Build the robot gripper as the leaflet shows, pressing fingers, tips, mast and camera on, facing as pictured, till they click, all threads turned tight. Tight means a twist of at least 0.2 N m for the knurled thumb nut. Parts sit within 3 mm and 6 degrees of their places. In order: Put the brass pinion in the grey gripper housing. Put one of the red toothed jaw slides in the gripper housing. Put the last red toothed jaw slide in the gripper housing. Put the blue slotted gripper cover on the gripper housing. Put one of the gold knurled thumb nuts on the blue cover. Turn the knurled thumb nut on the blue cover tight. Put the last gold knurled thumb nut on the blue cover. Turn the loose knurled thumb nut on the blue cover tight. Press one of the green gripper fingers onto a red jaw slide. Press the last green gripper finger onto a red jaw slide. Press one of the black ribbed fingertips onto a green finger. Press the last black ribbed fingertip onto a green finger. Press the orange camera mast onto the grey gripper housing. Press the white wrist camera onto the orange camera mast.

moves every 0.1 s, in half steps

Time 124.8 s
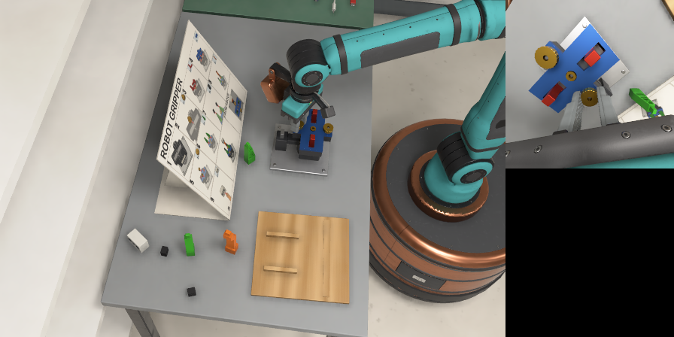C558 R534785465500600500431500427023

R502496499500632500500
R501496498500632500500
R503496499500632500500
R503496499500632500500
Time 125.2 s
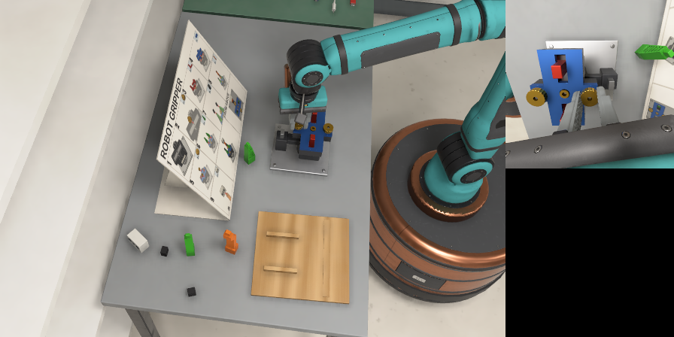C558 R534785465500600500400500500023

R502496500500632500500
R502496500500632500500
R502496499500622500500
R502496499499606498500
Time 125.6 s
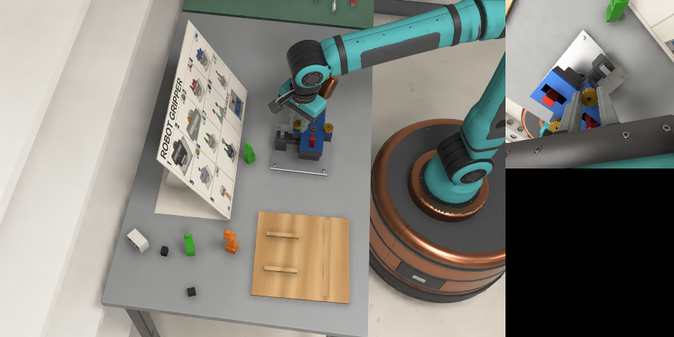C558 R534785465500600500430500571023

R502496499499580498500
R501496498500558500500
R501496498500534500500
hold
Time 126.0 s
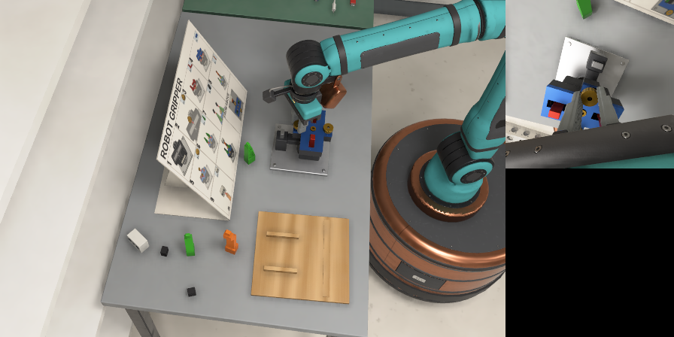C558 R534785465500600500458500591023

hold
hold
R503496499500500500512
hold
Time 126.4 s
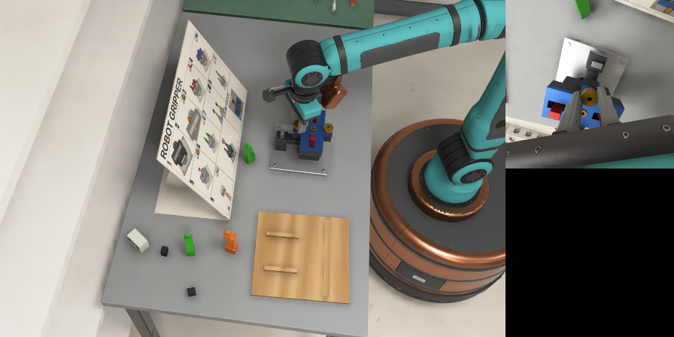C558 R535785465500600500459500591034

hold
hold
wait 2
R502500501500494500500
R502500501500474500500
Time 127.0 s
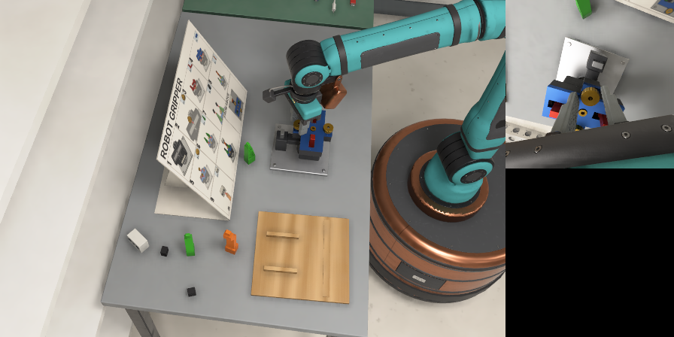C558 R535785465500600500457500590035

R500500500500448500500
R500498500500412500500
R502498501500388500500
R503496500500372500500
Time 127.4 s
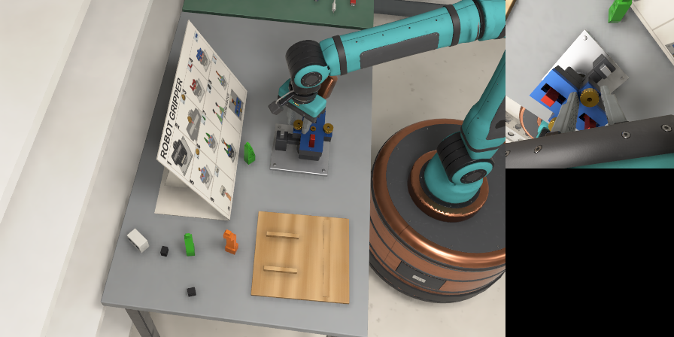C558 R534785465500600500416500555035

R503496500500370500500
R502498499500368500500
R502498499500368500500
R502498500500368500500
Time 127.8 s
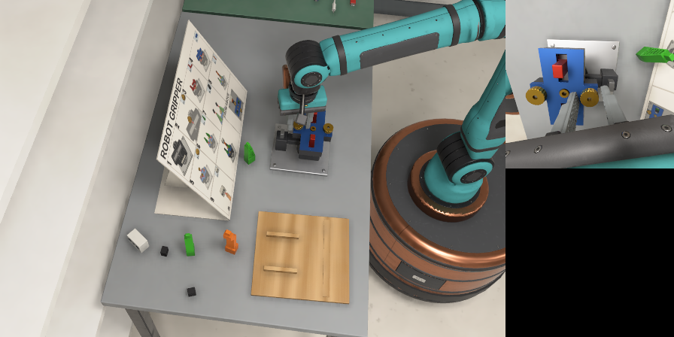C558 R534785465500600500403500476035

R502498500500368500500
R502498501499368502500
R502498501499368502500
R503496500499368501500
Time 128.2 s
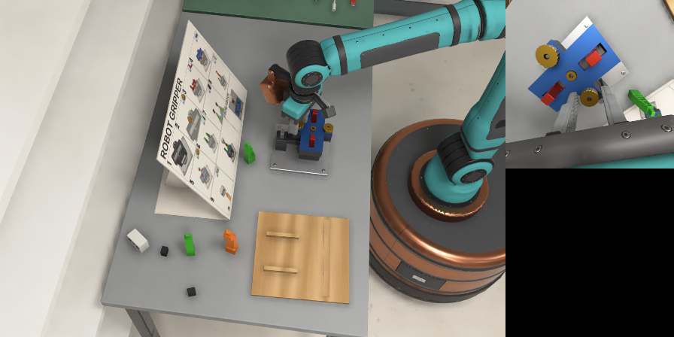C558 R534785465500600500451500413035

R503498500500368500500
R502498499500368500500
R502498500500368500500
R502498500500368500500
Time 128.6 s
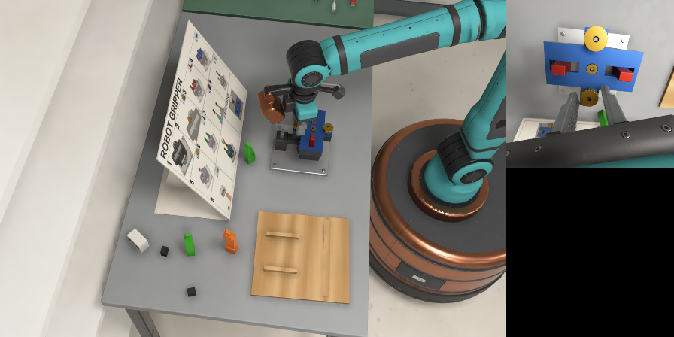C558 R534785465500600500531500405035

R502498500500368500500
R502498501500370500500
R502496501500370500500
R501496501500368500500
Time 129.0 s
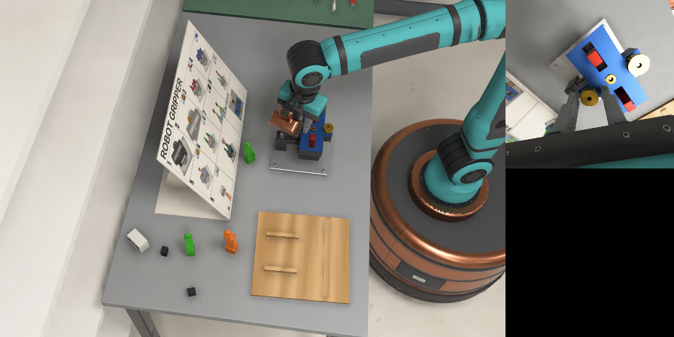C558 R534785465500600500590500457035

R503498501500368500500
R502498499500368500500
R502498500500368498500
R502498500500368498500
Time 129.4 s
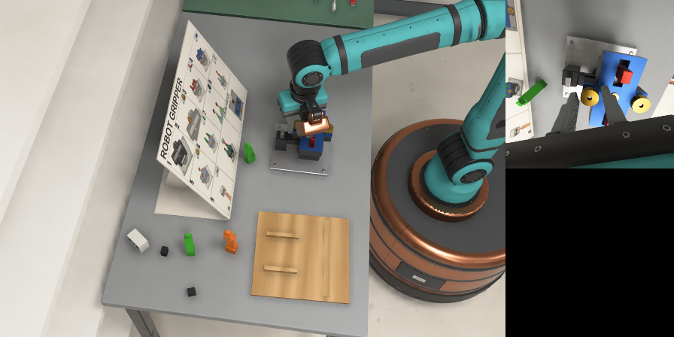C558 R535785465500600500593500537035

R502498501500372500500
R502498501500386500500
R502496501500406500500
R502498499500432500500
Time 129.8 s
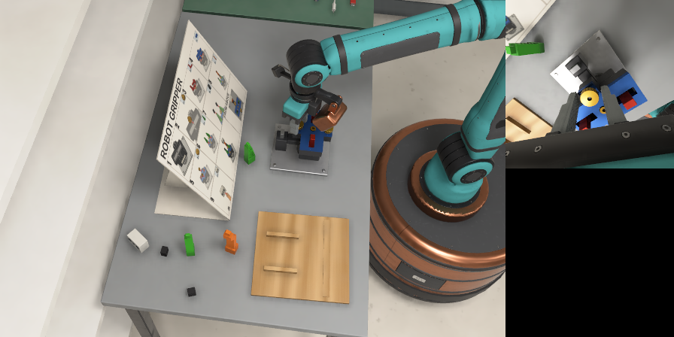C558 R534785465500600500549500587035

R502498499500454500500
R502498499500476500500
hold
hold
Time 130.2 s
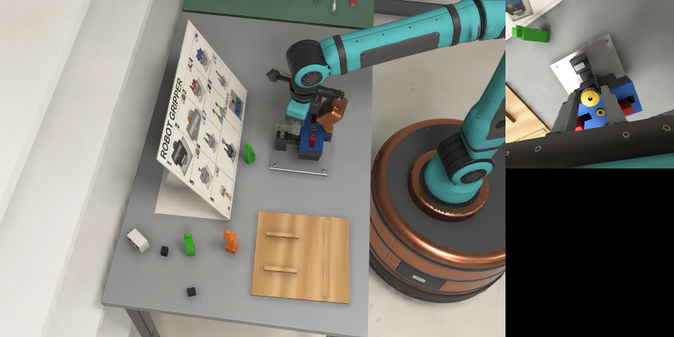C558 R534785465500600500535500594035

R503498501500500500465
hold
hold
R502498499
R502498499500506500500
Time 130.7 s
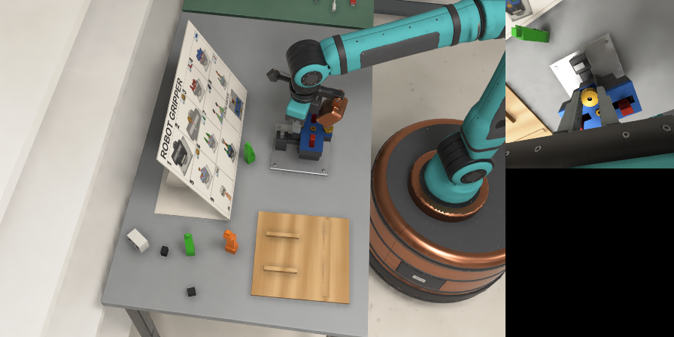C558 R534785465500600500535500594023

R502498499500526500500
R502498499500554500500
R502498499500588500500
R502498499500612500500
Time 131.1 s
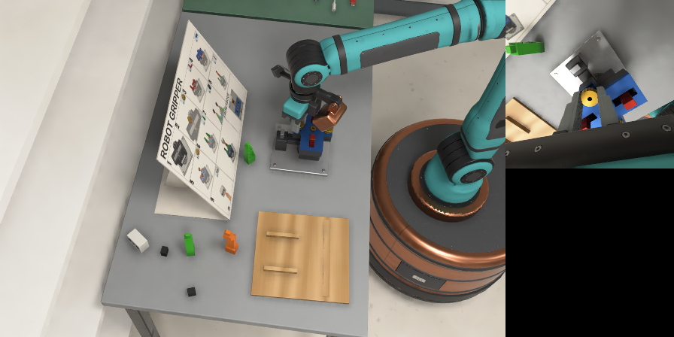C558 R534785465500600500560500580023

R502498499500626500500
R501498499500630500500
R503498499500632500500
R503498499500632500500
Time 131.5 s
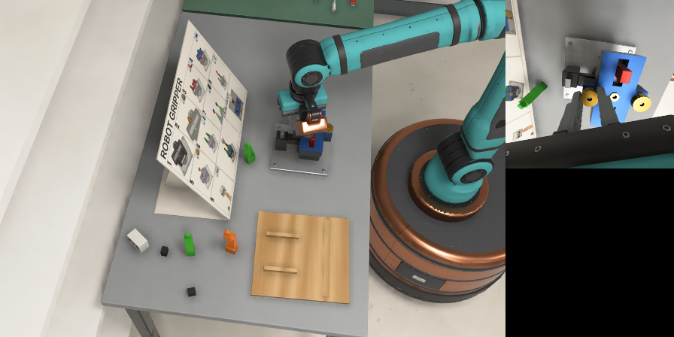C558 R534785465500600500599500514023

R502498500500632500500
R502498500500632500500
R502498499500632500500
R502498499500632500500
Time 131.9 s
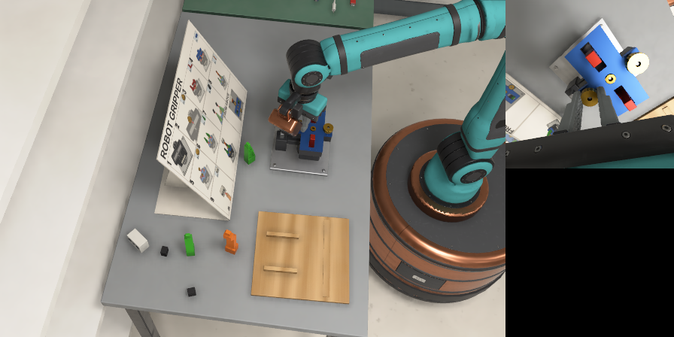C558 R534785465500600500577500437023

R502498499500632500500
R501498498500632500500
R501498498500632500500
R502496499500632500500
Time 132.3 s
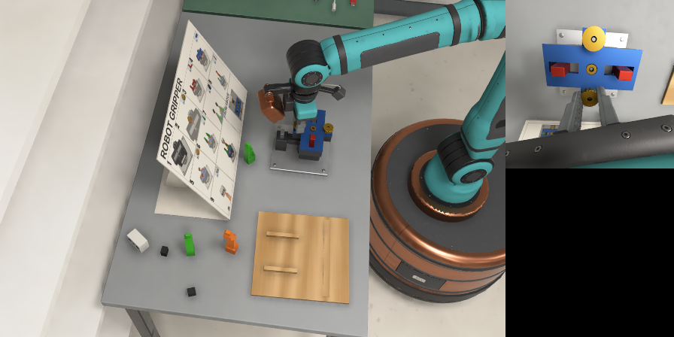C558 R534785465500600500506500400023

R502496500500632500500
R502496500500632500500
R502496499500632500500
R502496499500632500500
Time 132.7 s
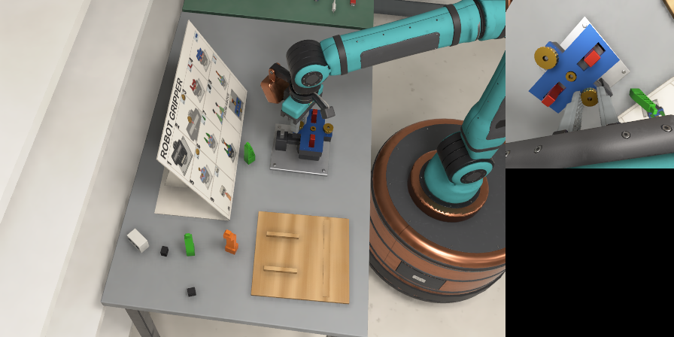C558 R534785465500600500431500427023

R501496499500632500500
R503496500500632500500
R502496501500632500500
R502496500500632500500
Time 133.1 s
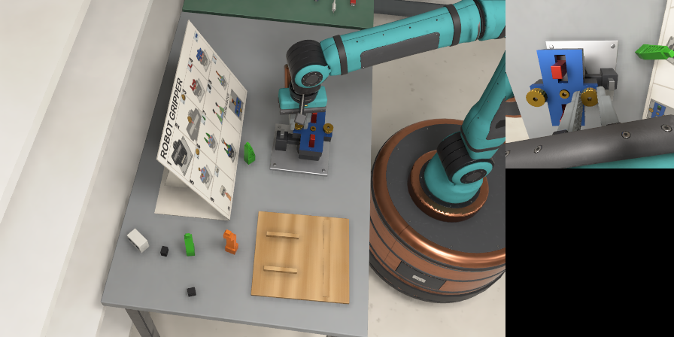C558 R534785465500600500400500501023

R502496500500632500500
R502496500500628500500
R502496499500612500500
R502496499500594500500
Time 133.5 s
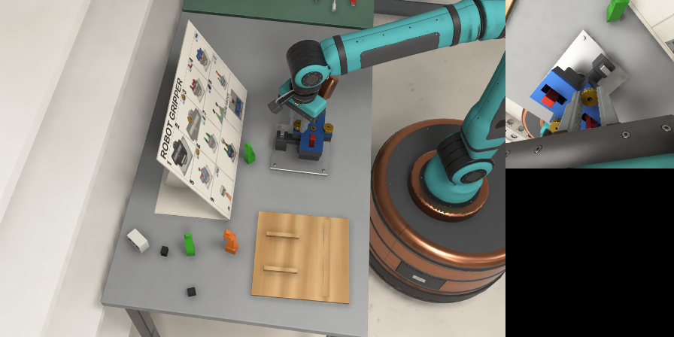C558 R534785465500600500430500571023

R501496499500568500500
R503496500500546500500
R503496499500524500500
hold
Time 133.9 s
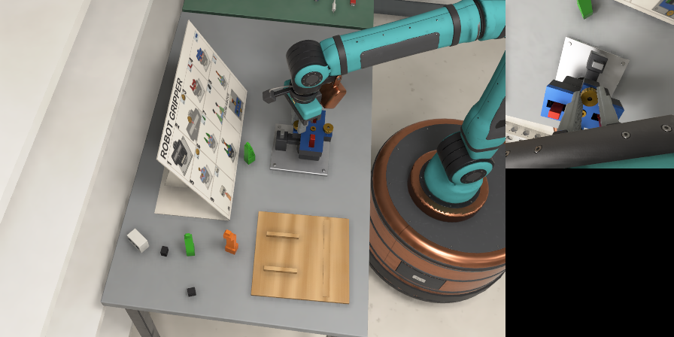C558 R534785465500600500458500591023

hold
hold
R503496499500500500512
hold
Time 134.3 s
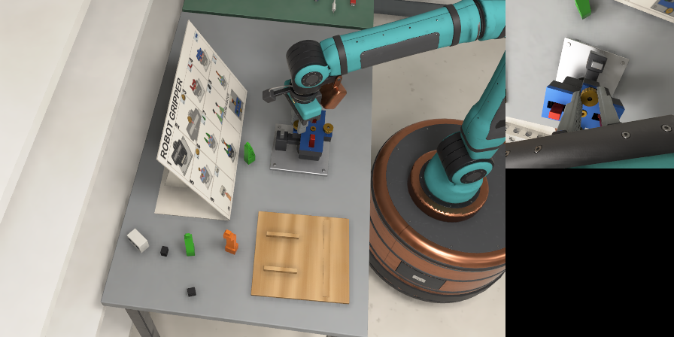C558 R535785465500600500459500591034

hold
hold
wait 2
R502500501500494500500
R502500501500474500500
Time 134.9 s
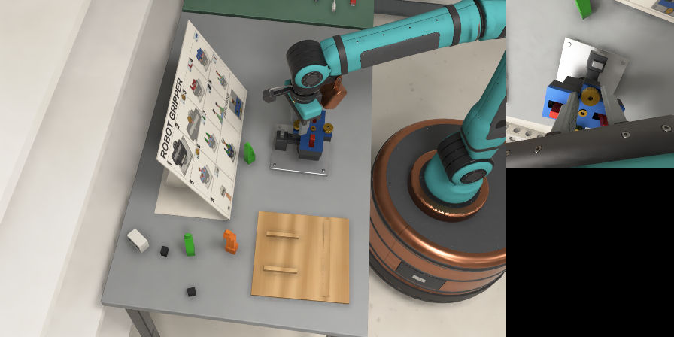C558 R535785465500600500458500591035

R502500501500448500500
R502498501500418500500
R502498501500396500500
R500496500500384500500
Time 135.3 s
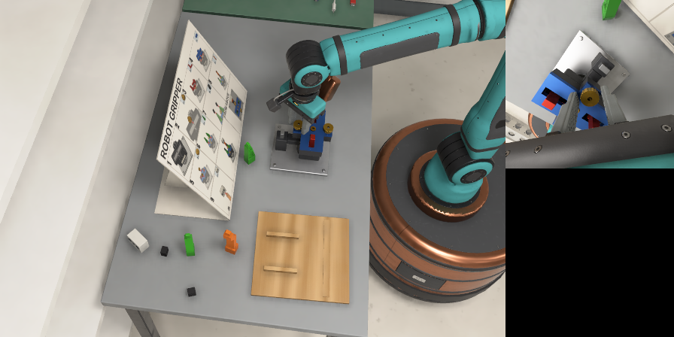C558 R535785465500600500424500565035

R502496499500382500500
R502498499500380500500
R502498499500380500500
R502498500500380502500
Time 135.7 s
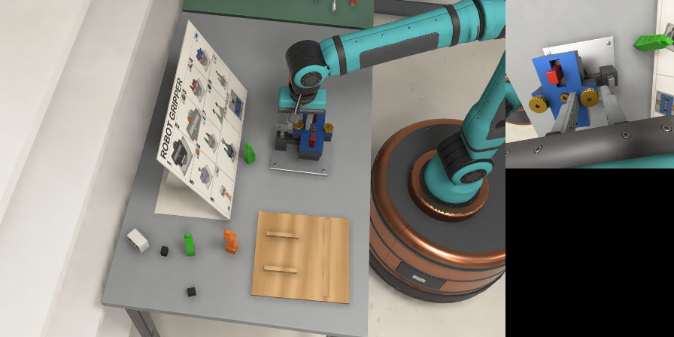C558 R534785465501600500400501496035

R502498500500382502500
R504498501500380502500
R502498501500380500500
R502498501500380500500
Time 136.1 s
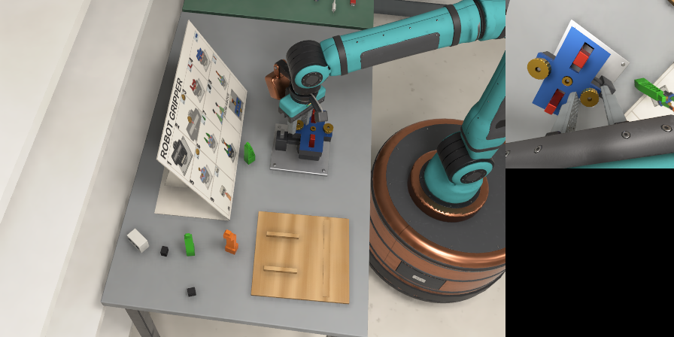C558 R534785465500600500429500429035

R503498500500382500500
R503498501500382500500
R503496501500380500500
R502496500500380500500
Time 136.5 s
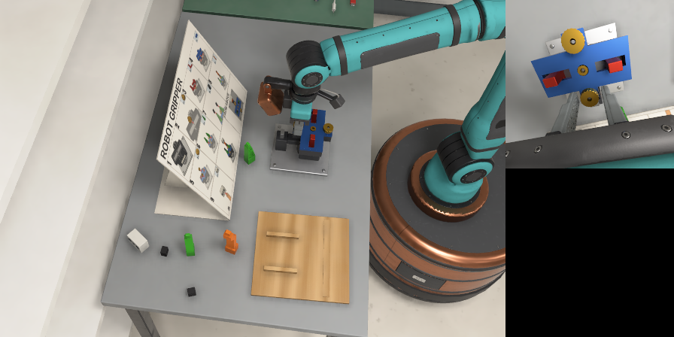C558 R535785465500600500496500400035

R502498500498380500500
R502498500498380500500
R502498501500384500500
R502498501500394500500
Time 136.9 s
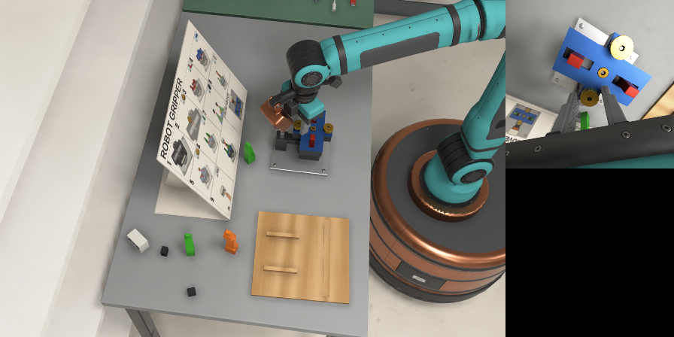C558 R534785465500600500565500424035

R501498498500410500500
R501498502500432500500
R502498499500454500500
R503498501500476500500
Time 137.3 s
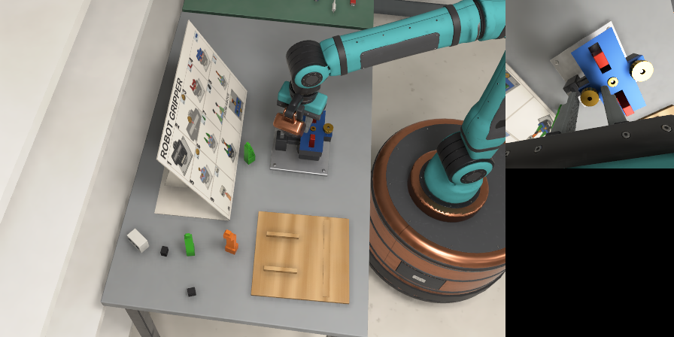C558 R534785465500600500592500461035

hold
hold
R502496499500500500465
hold
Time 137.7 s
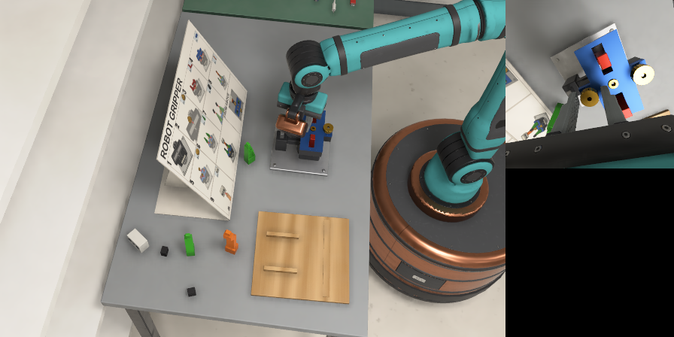C558 R535785465500600500594500465025

hold
hold
R502498499500506500500
R502498499500526500500
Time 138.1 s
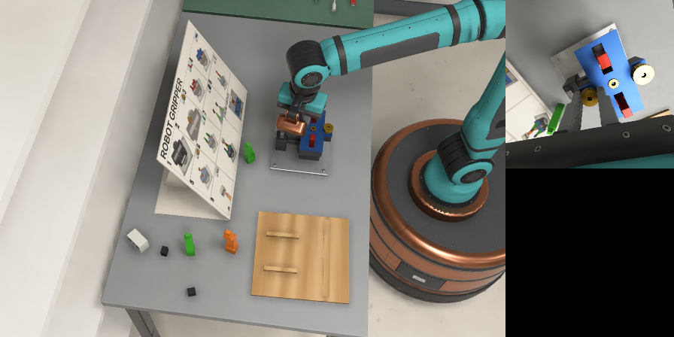C558 R534785465500600500593500464023

R502498499500554500500
R502498499500586500500
R502498499500608500500
R502496499500622500500
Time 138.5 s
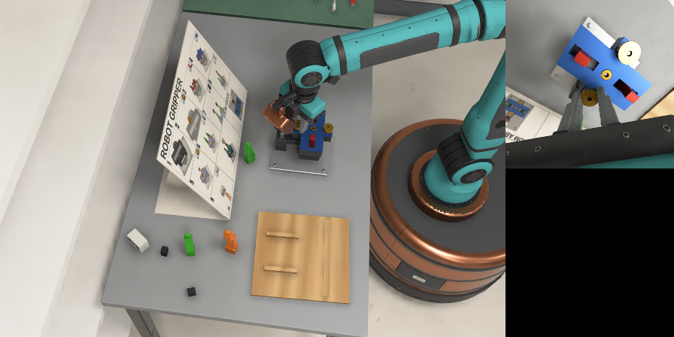C558 R534785465500600500561500421023

R503496500500626500500
R503496499500626500500
R503496499500626500500
R502496500500626500500
